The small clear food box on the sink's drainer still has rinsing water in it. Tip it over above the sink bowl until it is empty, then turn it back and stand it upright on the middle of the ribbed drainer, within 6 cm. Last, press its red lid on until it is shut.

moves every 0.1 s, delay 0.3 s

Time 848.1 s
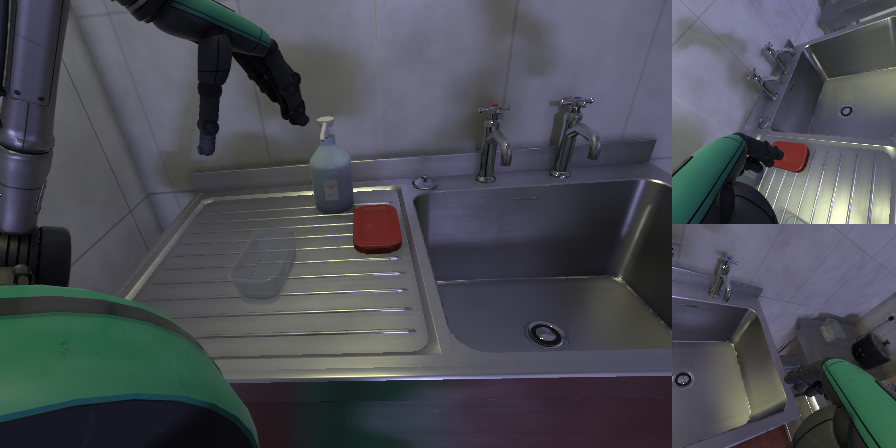C531 R594513321499600500576501565096t515488623i521606624m504606625r487607622l472604602e580505230 L476526351499600499425499434096t515512623i521394624m504394625r487393622l472396602e413547325

hold
R500498500
R499494499e498492498 L500501500e499500498
R499490499e497486496 Le498499497
R499486499e495482496 Le497498495
R499485499e494481497 Le497498494
R499482499e494479497 Le497497493
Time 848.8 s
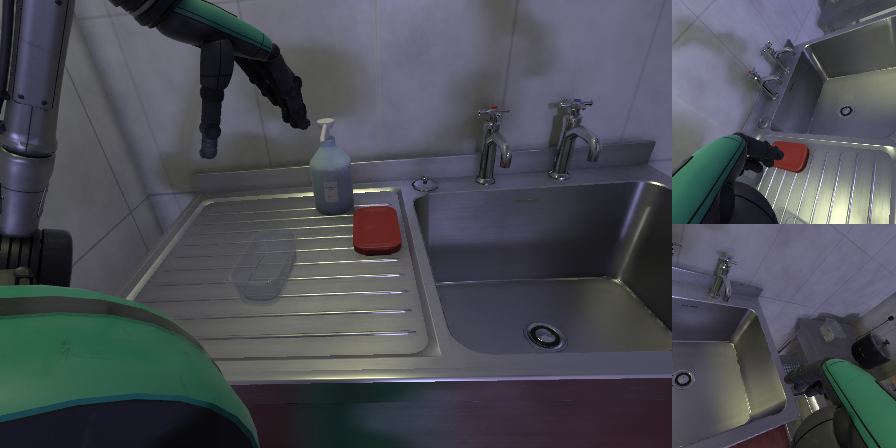C531 R595513322499600499576501565096t515488623i521606624m504606625r487607622l472604602e580505230 L477528351499600499425499434096t515512623i521394624m504394625r487393622l472396602e414549325

R500481500e494478497 Le496496492
R501481500e493478497 L501501501e496496492
R501482500e493478498 Le497496492
R501483500e494480498 L500500500e497496492
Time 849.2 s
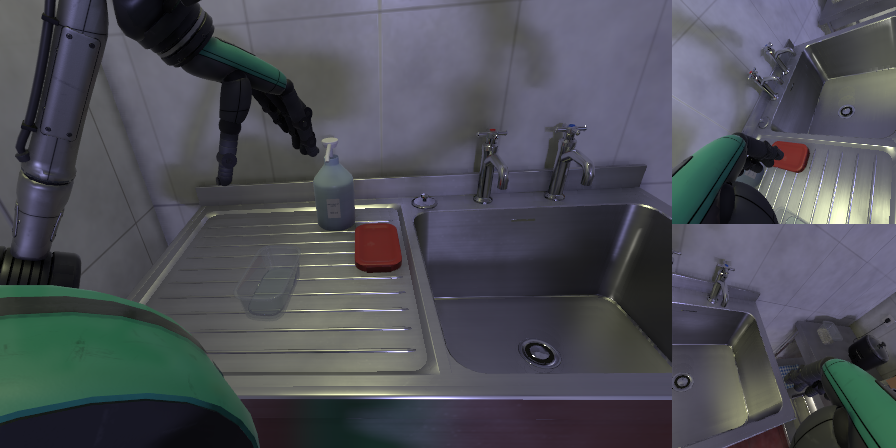C529 R597513323499600500576501565096t515488623i521606624m504606625r487607622l472604602e580505231 L479536353499600499425499434096t515512623i521394624m504394625r487393622l472396602e415556325

R500485501e495482499 Le498496492
R500488501e496486499 Le498497493
R501491501e496488499 L500499500
R501496500e499494499 L500499500
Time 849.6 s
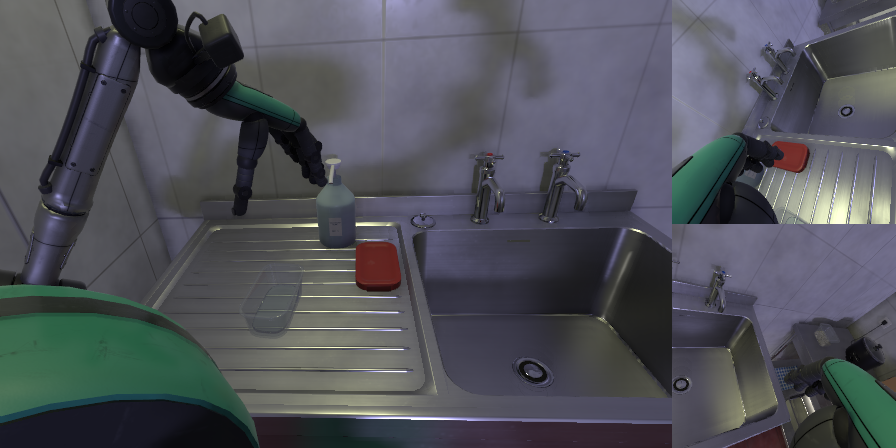C528 R600514325499600500576501565096t515488623i521606624m504606625r487607622l472604602e579504233 L482545355499600499425499434096t515512623i521394624m504394625r487393622l472396602e416562323

hold
hold
hold
hold
